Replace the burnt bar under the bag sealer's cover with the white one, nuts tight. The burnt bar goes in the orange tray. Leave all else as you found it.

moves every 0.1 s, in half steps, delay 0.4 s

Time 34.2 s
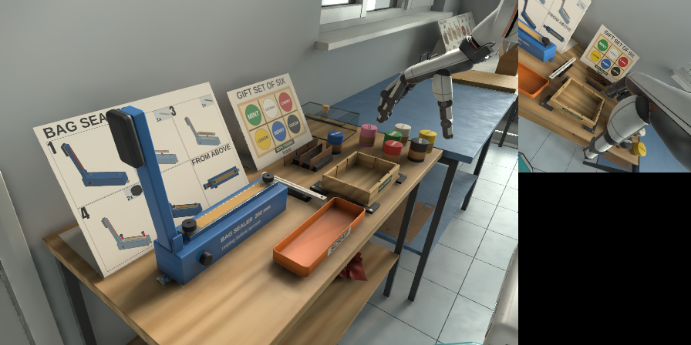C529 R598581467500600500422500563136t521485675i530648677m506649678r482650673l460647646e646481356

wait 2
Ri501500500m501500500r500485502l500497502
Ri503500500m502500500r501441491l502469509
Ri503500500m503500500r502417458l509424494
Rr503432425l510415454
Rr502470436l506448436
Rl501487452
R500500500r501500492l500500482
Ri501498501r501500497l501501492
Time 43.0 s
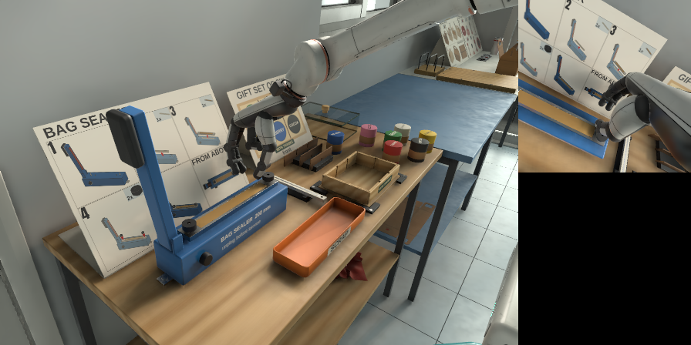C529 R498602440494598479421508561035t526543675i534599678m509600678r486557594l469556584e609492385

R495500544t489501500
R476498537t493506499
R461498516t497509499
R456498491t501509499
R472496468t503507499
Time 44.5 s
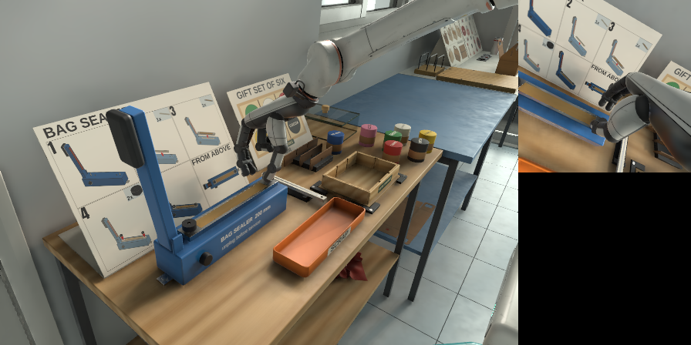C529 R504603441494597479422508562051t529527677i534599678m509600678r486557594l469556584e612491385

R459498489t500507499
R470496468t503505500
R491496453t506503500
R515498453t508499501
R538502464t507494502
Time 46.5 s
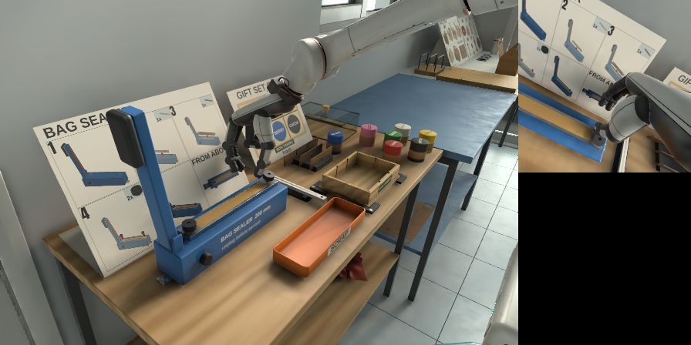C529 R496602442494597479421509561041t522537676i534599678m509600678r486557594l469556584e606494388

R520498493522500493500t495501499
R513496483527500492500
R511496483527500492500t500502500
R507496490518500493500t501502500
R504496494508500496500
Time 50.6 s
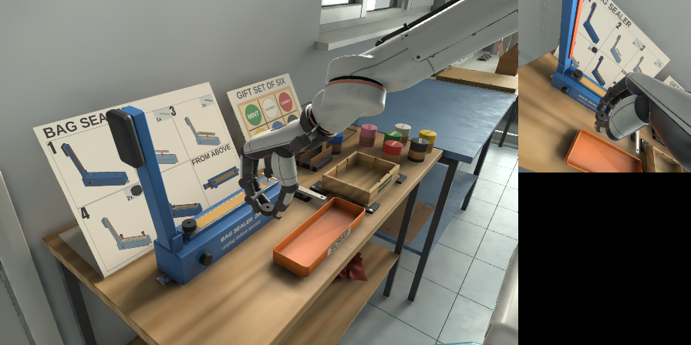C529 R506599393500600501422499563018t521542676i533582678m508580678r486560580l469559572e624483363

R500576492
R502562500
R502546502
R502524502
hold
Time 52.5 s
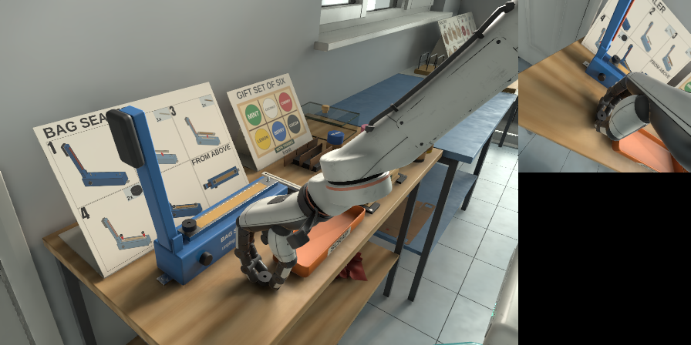C529 R505623377500600500422500563019t521541677i534582678m508580678r486561580l469559572e610488361

Rt500491500i500512500m500515500r500499506l501498505
Rt501487499i500514500m500517500r500499505l500498505
Rt501489499i500511500r500498510l501497508
Rt500497500l500499505
Rt500504500r500499506l500500504
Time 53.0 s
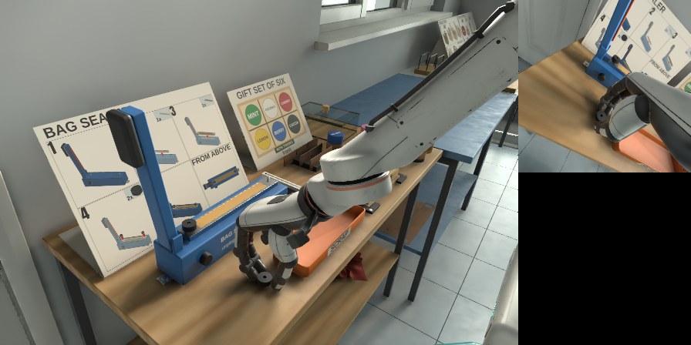C529 R505623377500600500422500563032t521535677i534589678m509587678r486559581l469559573e610488361

Rt500506500r500500503l500500502
R502478502t500505500r500500503l501500502
R502448502l501500502
R502422500l501500502
R502410500l500499501
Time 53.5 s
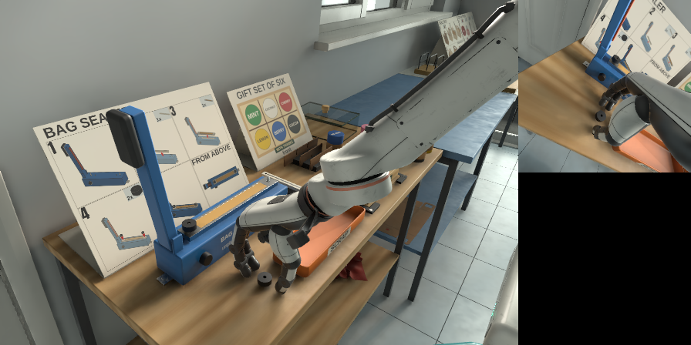C529 R505623377500600500422500563050t522529676i534600678m509600678r486557592l469556581e610488361

R494404502498500500500l500499501
R484406507496500500500
R459432518492500502500
R430464528488498503500
R414488535486498503500
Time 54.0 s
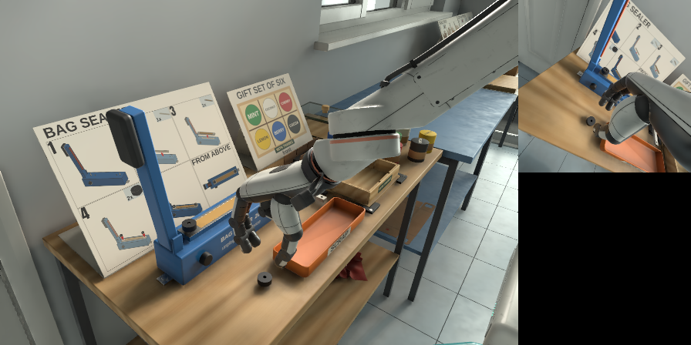C529 R505605377499600500422500563046t522532676i534600678m509600678r486557594l470556584e620484361

R412494537486500505500
R412498537486500507500
R414500537486500507500
R428510532488500507500
R444522525490500507500
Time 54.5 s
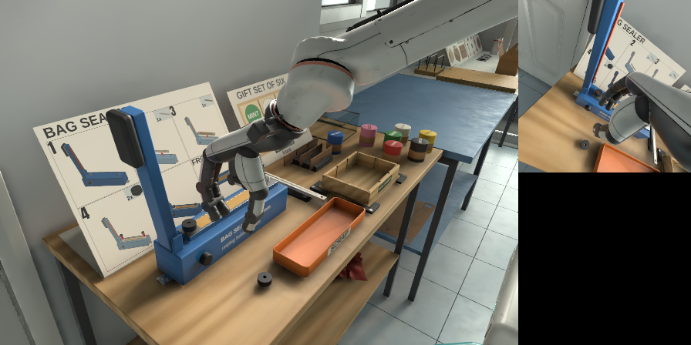C529 R486593383498599489422505562046t522532676i534600678m509600678r486557594l470555585e611488364

R467532516
R488538507
R500528500500502504500
hold
hold
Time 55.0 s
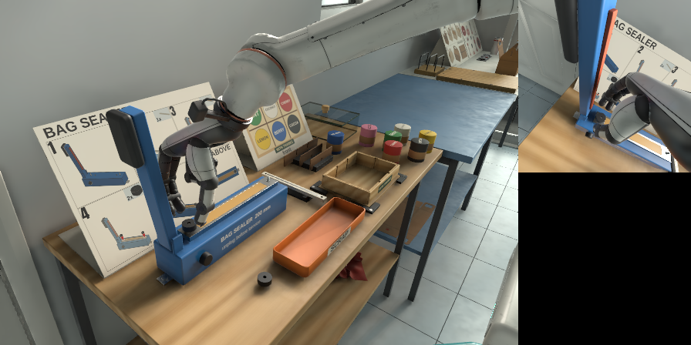C529 R468597389495598478421510560046t522533676i534600678m509600678r486557594l470555585e597495369

hold
R482506501
R466510504
R491508513
R524498528
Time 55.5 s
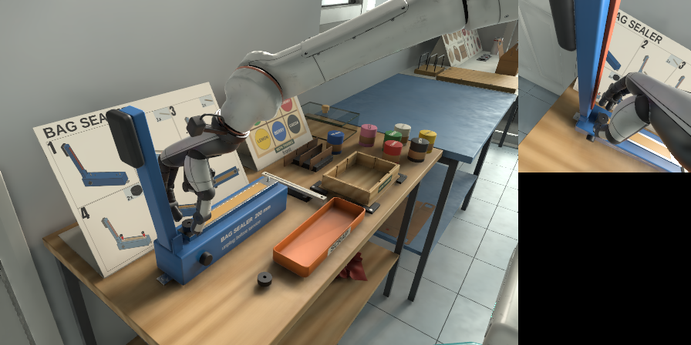C529 R467602390494597478421509561046t522532676i534600678m509600678r486557594l470555585e595497370

R530494540
R515496547t495504500
R493496546t495507499
R474496538t497510499
R461498516t500510499
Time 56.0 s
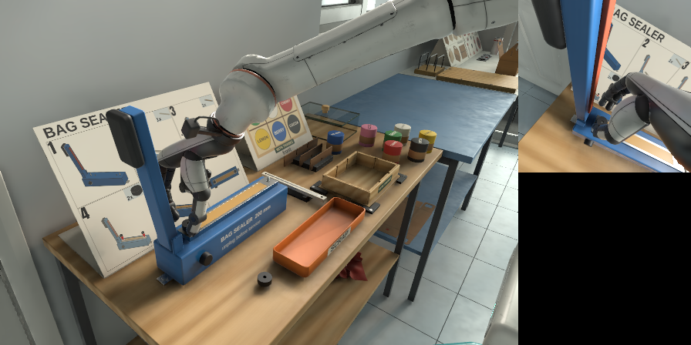C529 R466603394494597478421509561052t525527677i534600678m509600678r486557594l470555585e593499372

R458496491t502507499
R472496468t502500500
R493496455t502497500
R517496459
R536498470t501494501
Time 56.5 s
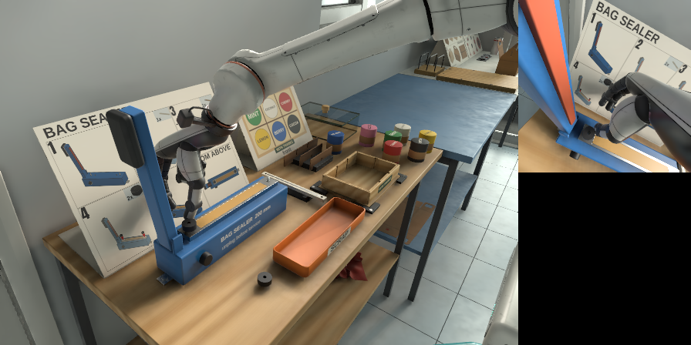C529 R460604401494597478421509561043t518536676i534600678m509600678r486557594l470555585e589503375

R547498491t499490502
R547502513t495489502
R536502532t492490501
R519502545t490495500
R495500546t491502499
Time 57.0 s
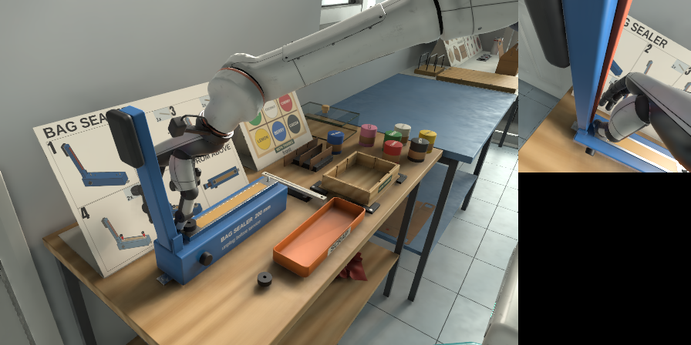C529 R461603391493597478421508561040t527539675i534600678m509600678r486557594l470555585e589501372

R476498537t495506499
R463498516t499506500
R458496491t502506500
R472496468t504504500
R491496453t507502500
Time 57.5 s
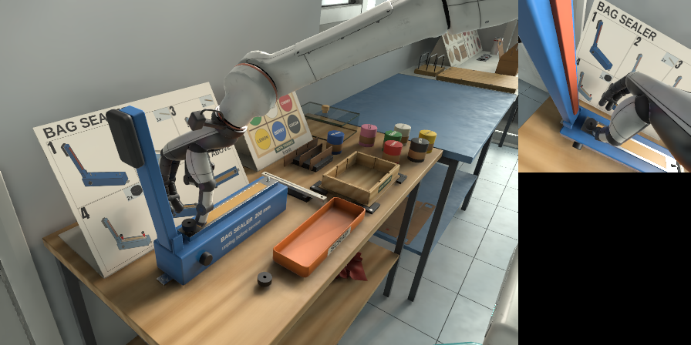C529 R464603401494597478421509561052t516527677i534600678m509600678r486557594l470555585e591501375

R517498457t508498501
R538500468t505494501
R547500489t502490502
R547502511t497489502
R536502530t493490501
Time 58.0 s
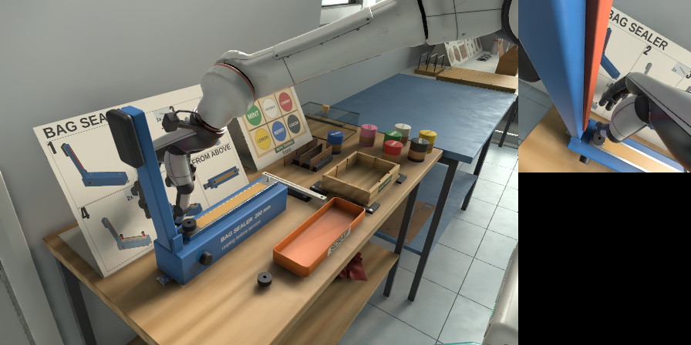C529 R458603394494597478421509561038t522541675i534600678m509600678r486557594l470555585e587503373

R519500543t490495500
R495498546t490502499
R476496539t493507499
R463498518t497509499
R458498493t501509499
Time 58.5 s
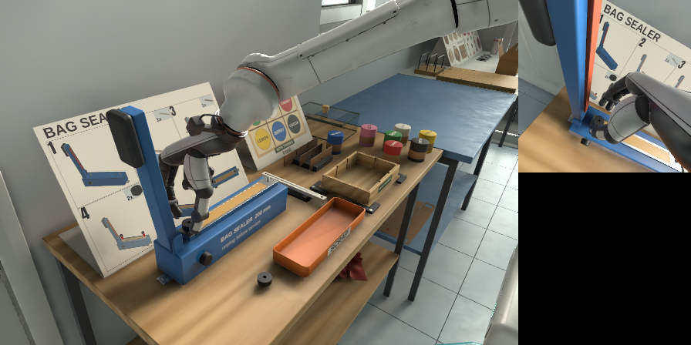C529 R467603396494597478421509561056t525523678i534600678m509600678r486557594l470555585e593499373

R472498468t502506500
R491496453t505503500
R517496455t506500501
R538500468t506495501
R549500489t502490502
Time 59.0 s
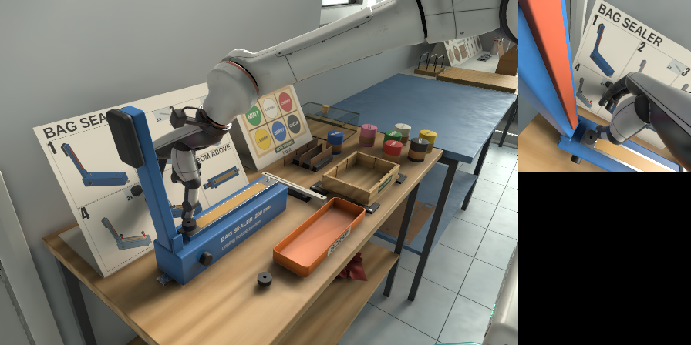C529 R458603400494597478421509561046t514533676i534600678m509600678r486557594l470555585e587504375

R550502509t497487502
R536502530t492487502
R521504545t488491501
R497502548t488500499
R476498539t492505499
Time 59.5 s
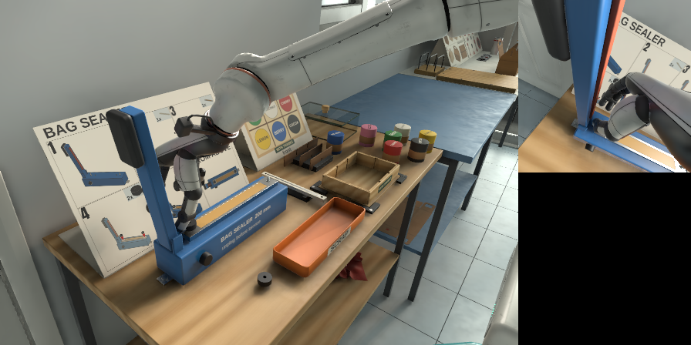C529 R463602392493597478421508561039t531540676i534600678m509600678r486557594l470555585e591500371

R463496516t497508499
R458496491t501507499
R472496468t505505500
R493498453t508503500
R517498455t509498501
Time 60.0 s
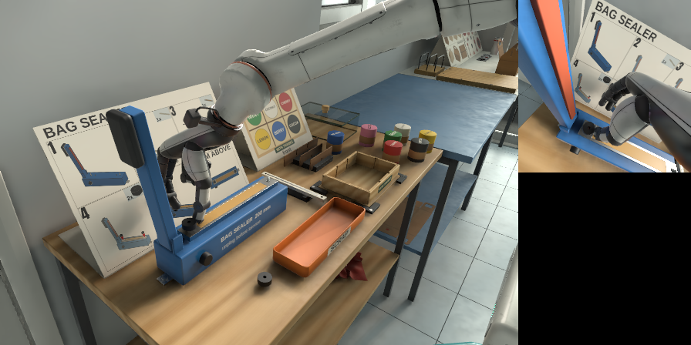C529 R461603401494597478421509561051t515528677i534600678m509600678r486557594l470555585e589503375

R538500468t506494502
R547502489t502490502
R548502509t497489502
R536502530t493490501
R521500545t489494500
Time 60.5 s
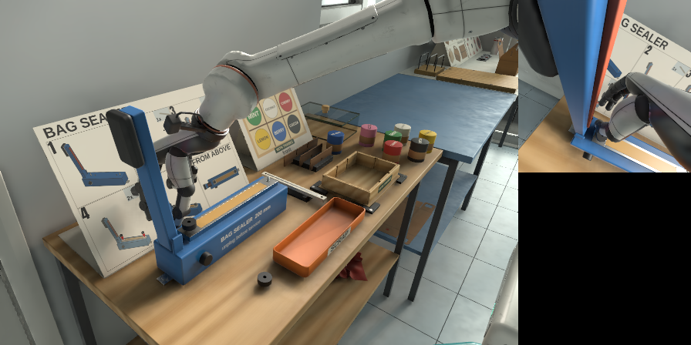C529 R459603393494597478421508561038t525541675i534600678m509600678r486557594l470555585e588503373

R497500546t489502499
R476498537t493507499
R461498516t497509499
R458496491t501507499
R474496468t503505500
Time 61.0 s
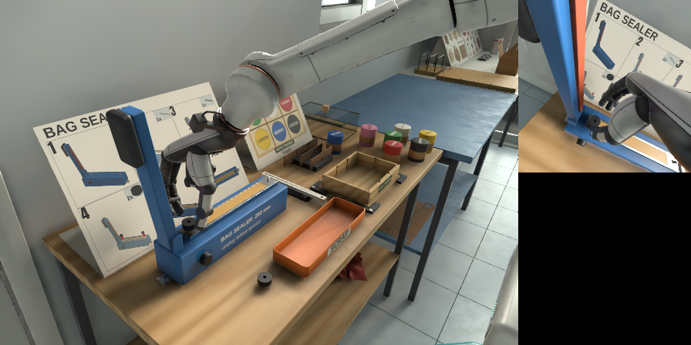C529 R466603399494597478421509561056t520523677i534600678m509600678r486557594l470555585e592499374

R493496453t506503500
R517498455t507499501
R536500466t506494502
R549502487t502489503
R550504509t497486503
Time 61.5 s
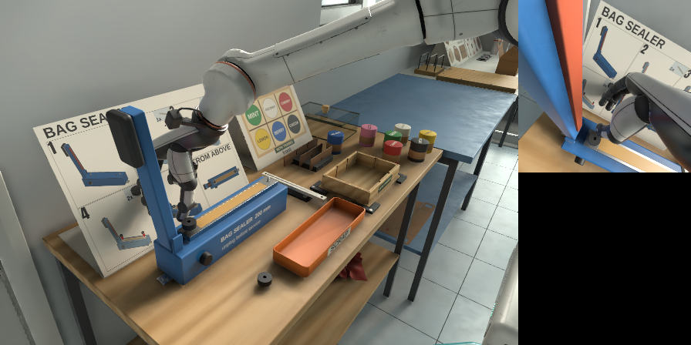C529 R457603397494597478421509561041t515538675i534600678m509600678r486557594l470555585e586505375

R538504530t492487502
R519502545t489494500
R495498544t492501499
R476498535t497504499
R463498514t500505499
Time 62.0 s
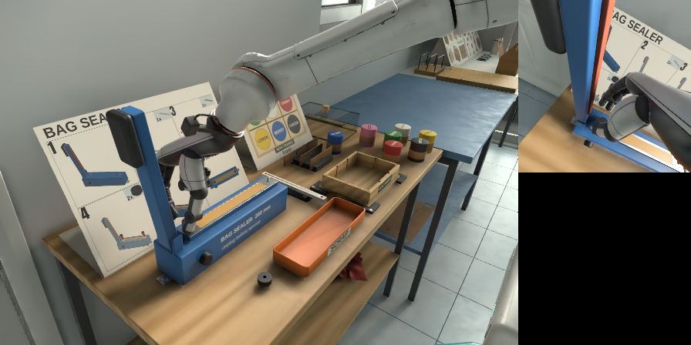C529 R466603394493597478421508561053t526526678i534600678m509600678r486557594l470555585e593498372

R458498491t502505499
R472496468t504504499
R493498451t505501500
R519498455t504499501
R538500468t502496501
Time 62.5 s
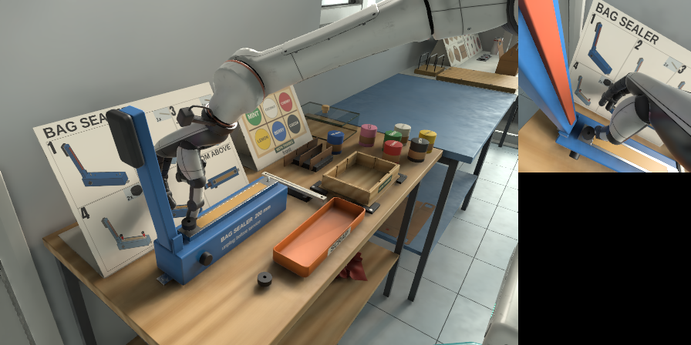C529 R460603401494597478421509561048t516530677i534600678m509600678r486557594l470555585e589503375

R547500491t499494501
R548500507502500500500t496494501
R536498506512500495500t494496501
R520496493523500491500t494501500
R513496483529500492500
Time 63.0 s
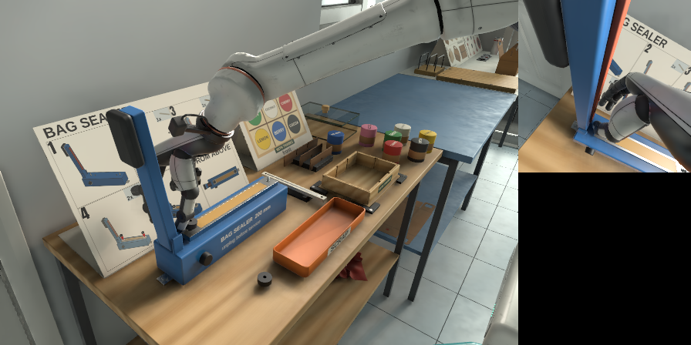C529 R462603392494597478421508561043t526536676i534600678m509600678r486557594l470555585e589501372

R513496485529502492500t500502499
R509496491518502495500
hold
hold
R504498498
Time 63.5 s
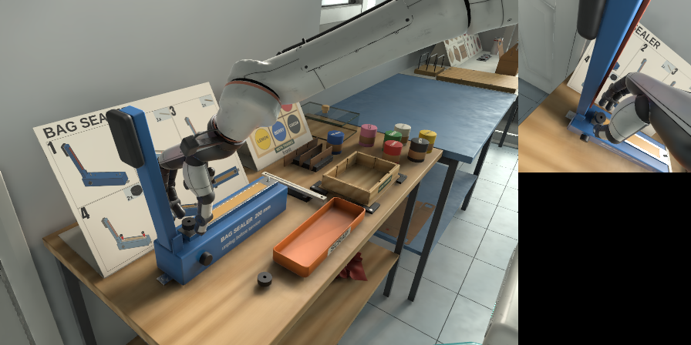C529 R468603391499600497422501563048t520531677i534600678m508600678r486557594l470555585e593498367

hold
hold
hold
R504496498
hold
hold
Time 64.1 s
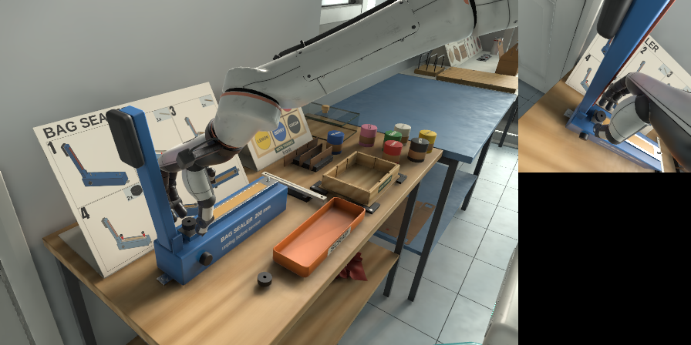C529 R469603391500600500422500563047t521532676i534600678m508600678r486557594l470555585e593498366

hold
Rt500504500i500495500m500496500
hold
Ri500495500m500496500
Rt500503500i500495500m500496500
Rt500503500i500495500m500496500
Rt500503500i500495500m500496500
Rt500503500i500495500m501496500
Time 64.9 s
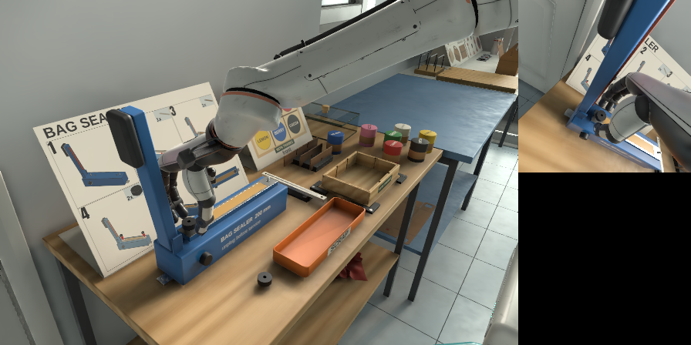C529 R469602391500600500422500563040t521535676i534596678m508597678r486557594l470555585e593498366

Rt500504500i500495500m501496500
Rt500504500i500495500m500496500
Rt500504500i500495500m500495500
Rt500499500i500495500m500495500
Ri500500499m500495500
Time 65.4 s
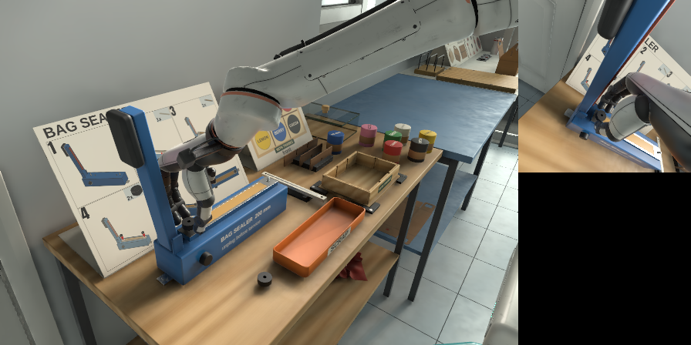C529 R469602391500600500422500563030t521539676i534589678m509591678r486557594l470555585e593498366

Ri500501499m500495500
Rm500495500
Rm500495500
Rt500504499i499499500m500499499r500500499
Rt501508498i499497499m499498498r500500496l501501497
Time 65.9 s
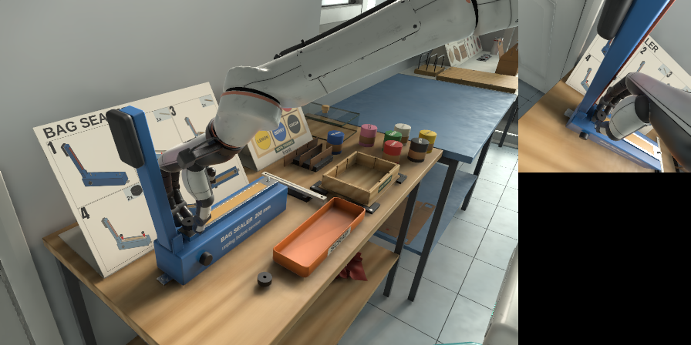C529 R469602391500600500422500563022t521540677i534584678m509583678r486557594l470555585e593498366

Rt501509498l501501496
R502492498t500507499r500500496
R502480500t500507499i499496499m500497499r500500496l501501496
R508472496t500508498i499495499m500496498r500500496
R519470489r500501496l501501497
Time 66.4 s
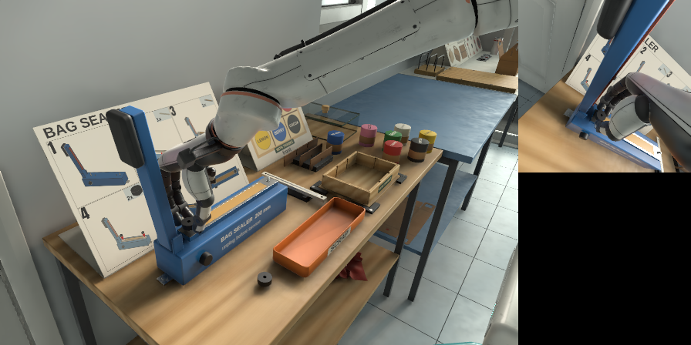C529 R469602391500600500422500563020t521542676i533585678m509581678r486557593l470555584e593498366

R540476474t501509498i499495499m500495498r500501496l500501497
R565486458r500501496l500501497
R581496447
R586502439t501511498i499494498m500495498r499501497l500501497
R580508431t501513497i499493498r499501497
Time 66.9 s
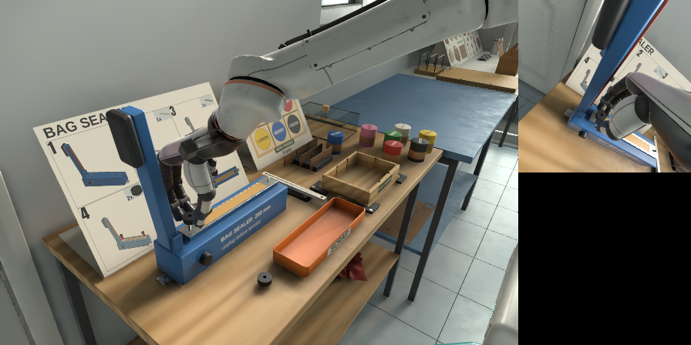C529 R471598389499600500422500563018t521543676i533585678m509580677r486557586l470557578e596496365

R573516422t501514496i499492497m500494497r499502498
R557538427r500502499
R537566446r500502499l500500499
R522586467i499493498m499494498
R509586487
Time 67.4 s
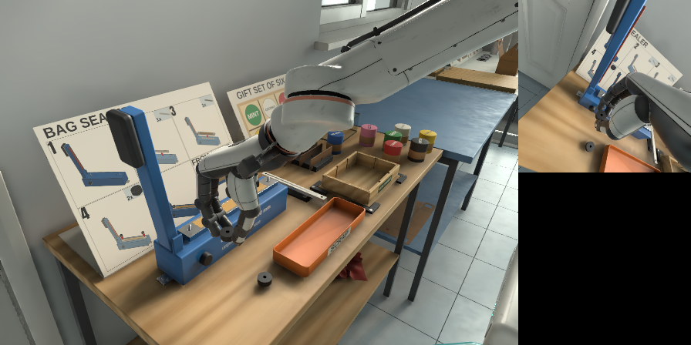C529 R493597372498600500422498563018t521543676i533584678m509580677r486559580l469559573e616486359

R502572496
R502554500
R502528502
R502510502
Rt500511498i499493498m500495498
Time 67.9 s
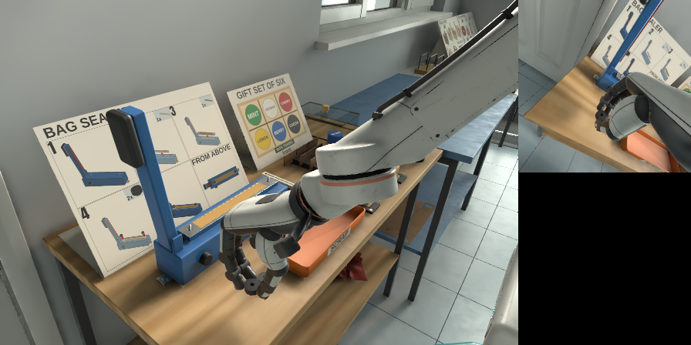C529 R500615362499600501422499563017t521544676i534584678m509580678r486561580l469559572e611488356

Rt500508498i499494498m500496498
hold
Rt500504499i499497499m500498499
Rt500501500i500501500m500500501
Rt500499500m500501500
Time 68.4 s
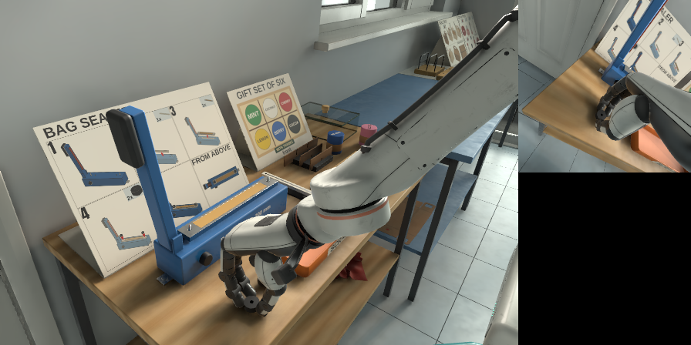C529 R500623362500600500422500563017t521544676i534584678m509580678r486561580l469559572e606490356

Ri500502500m500501500
Rt500498500i500502500m500502500
Rt500497500i500503500m500503500
Rt500490500i500509500m500514499r500500504l501498505
Rt501488500i500509500m500516499r500499506l500498504
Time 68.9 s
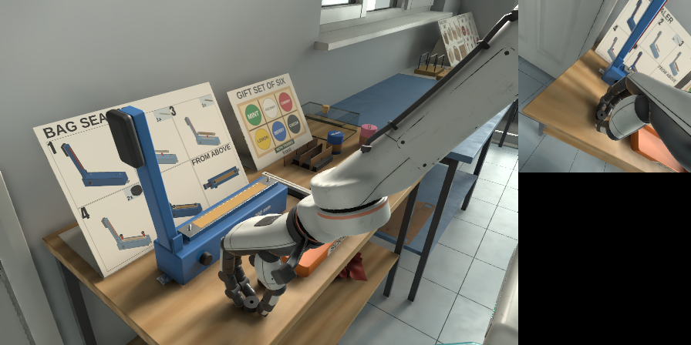C529 R500623362500600500422500563020t521542676i534586678m509581678r486561580l469559572e606490356

Rt501489500m500511500r500495507l501498508
Rt501492500r500498507
R502486500r499501505l501500503
R502466500t500503500r500500506l501499505
R502444500t500511499i499497499m500497499r500499502l501499502
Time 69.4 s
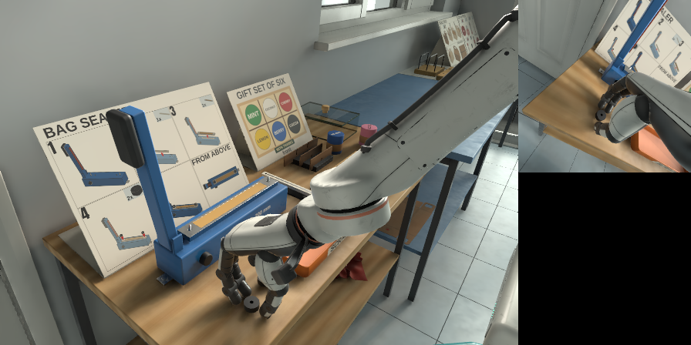C529 R500623362500600500422500563042t521533676i534596678m509597677r486560584l469557576e606490356

R502432500t499503501i500501500m500499500r500499503l500499503
R502434500t499503501i500501500l500500501
R502446500t500501500i500499500m500499500r500500501
R502462500t501510498i499496499m500496499r500500496l501501497
Rt500501500i500501500m500501500r500499500l501500500
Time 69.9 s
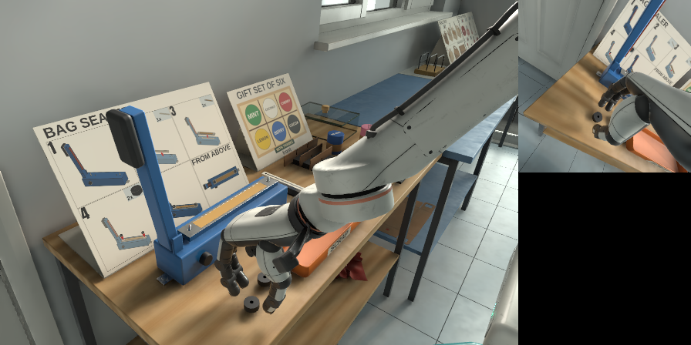C529 R500617362499600500422499563043t522532676i534596678m509597678r486557593l470555584e610488356

Rr500500501
hold
Rt500499500l500500501
hold
R502498502
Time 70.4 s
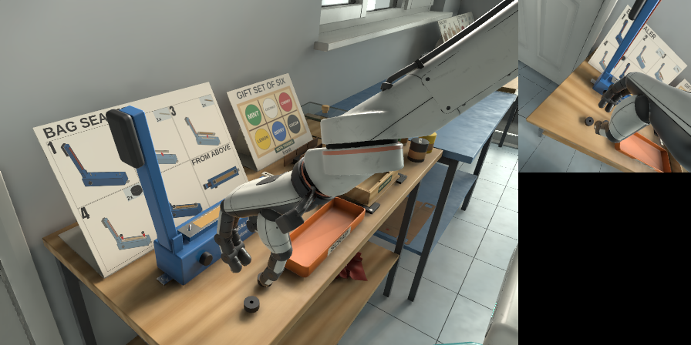C529 R500604362499600500422499563034t522539676i533594677m509594677r486557592l470556583e617486357

R500498504
hold
hold
hold
Rt500498501i500503501m500499500
Rt499488502i498514503m499489495
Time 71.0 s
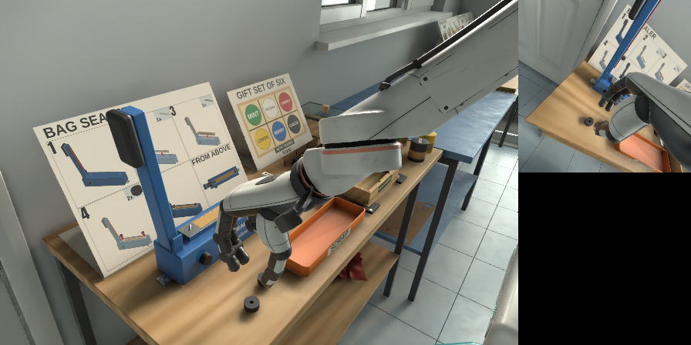C529 R500604362500600500422500563040t521536676i534597678m509597678r486557594l470555585e616486357

Rt500475503i496533503m498470468
Rt500461500i493537500m499468445
Rt501462497i492529497m501483444
Ri492517496m502495463
Rt500489497i495510497m501499485
Rm500499494
hold
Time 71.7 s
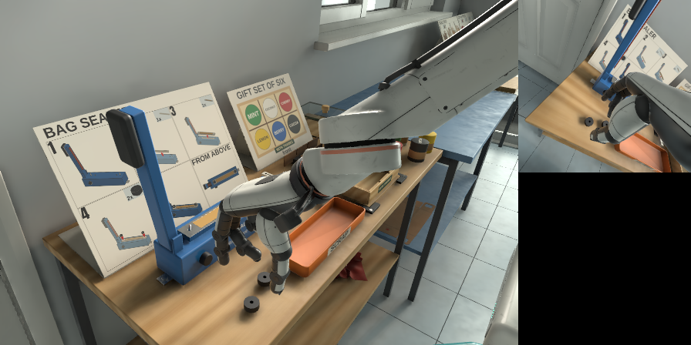C529 R500605362500600500422500563067t521510679i529630681m507567643r486557594l470555585e616486357

Rt500499500
hold
hold
hold
hold
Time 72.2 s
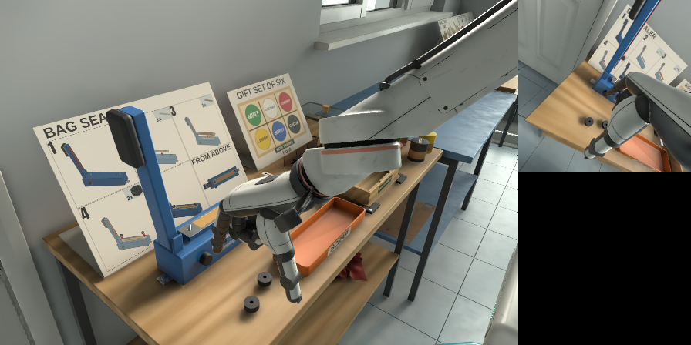C529 R500604362500600500422500563099t521485675i521648676m508562606r486557594l470555585e616486357

R502472508t500504501i500490502
R499450520t500509502i500484502
R491456552t500513501i500484501
R485484581t500513500i500488500
R482496595t500510500i500489500
R482498597500500500500t500511500i500488500
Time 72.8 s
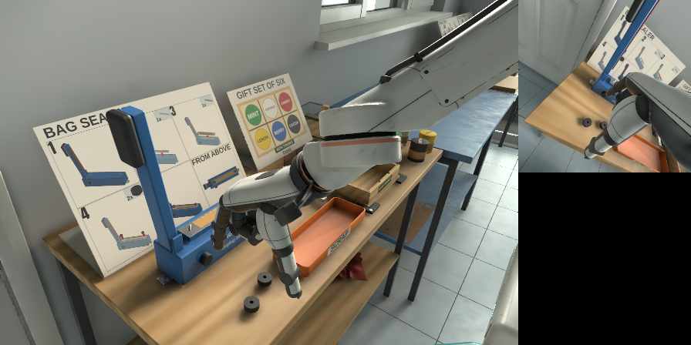C529 R500601363499600500422499563094t521487676i521642678m508562606r486557594l470555585e617485357

R482496593t500512500i500488500
R484498593t500511500i500488494
R485498587t500510500i500488486
R485498581t500509498i502488480
R488500569t500510492i500497491
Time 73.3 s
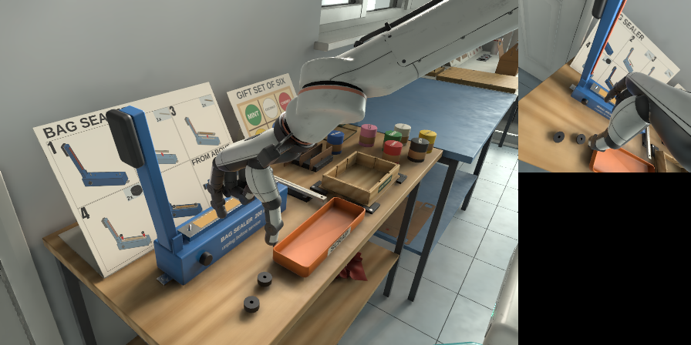C529 R495597386500600499422501563063t522506677i522619678m508562606r486557594l470555585e616486362

R490504562t501511484i501498493
R493508550t501508484
R496510538t500504489
R499512522t500503495
R502514508t499501502i500497499m500500498r500500499l500500499
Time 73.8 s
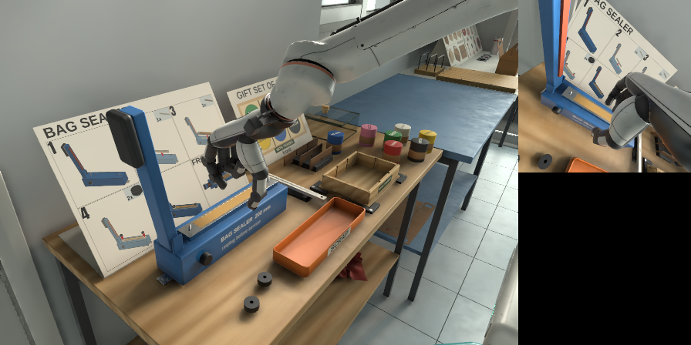C529 R490598409500600499422501563035t522526668i523603660m508562606r486557594l470555585e609489370

R502514502t500500499i500499500m501500500r499500500l501500500
R502512502t500500499i500499500r499500500
R502508502t501501496i500501501m500500501r500500501
Ri500501500
R502500500
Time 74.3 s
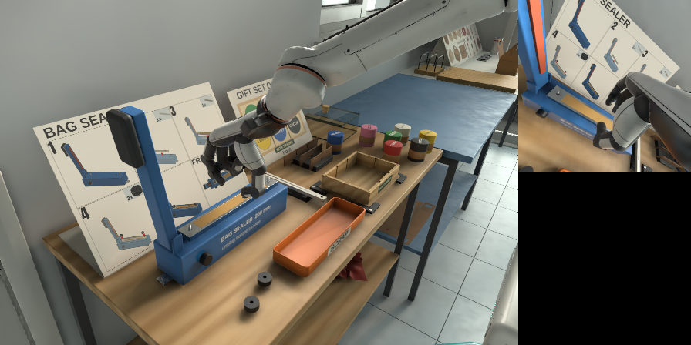C529 R489601414500600500422500563029t522531659i523600656m508562604r486557593l470555584e607490372

hold
hold
hold
hold
hold
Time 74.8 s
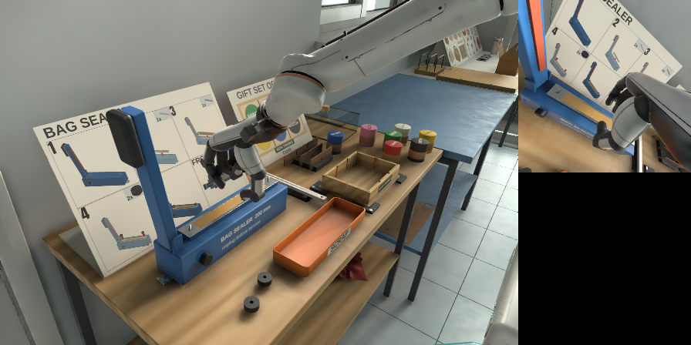C529 R488603415500600500422500563028t523532655i523601656m509562605r486557594l470555585e606491373

R504496500
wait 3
R502514500
R500532498500498500500
R500542498
R502536500
R504522500
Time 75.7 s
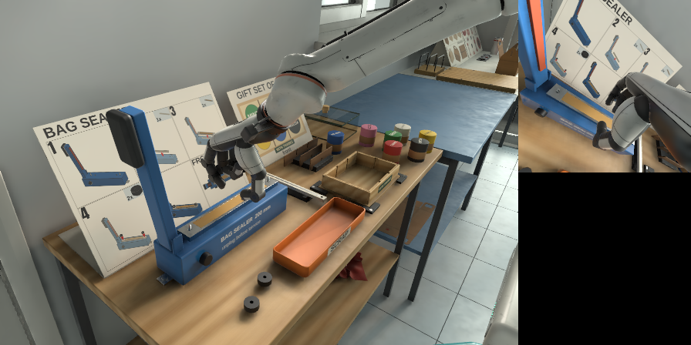C529 R489603415500600500422500563028t523532655i523601656m509562605r486557594l470555585e606491372

hold
hold
Rt501505500i500498501
Rt501507500i500496501
hold
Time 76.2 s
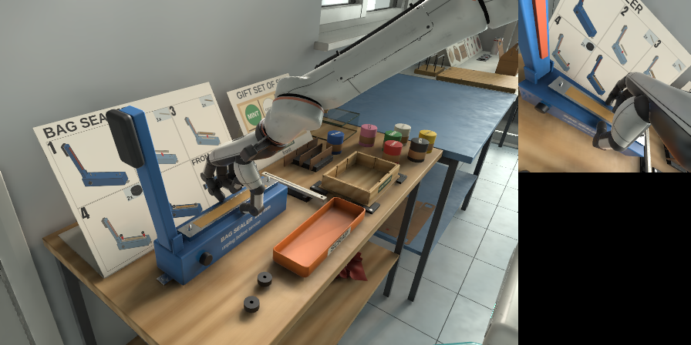C529 R488612415500600500422500562028t523532655i523600656m509562605r486557594l470555585e602493374

Rt500499500i501495501
Ri501495501
hold
Ri500495500
Ri500495500
